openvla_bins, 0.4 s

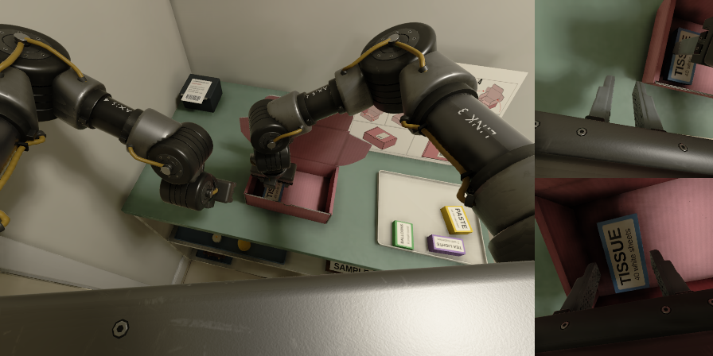R 22 8 756, 6 29 96, 97 22 -12, 64. L -120 24 676, 12 3 99, 97 22 -13, 24. Base. Camera 729, 0 -49 -87

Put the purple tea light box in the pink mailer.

151 121 89 128 128 128 227 128 128 128 128 128 128 56 128 128 128
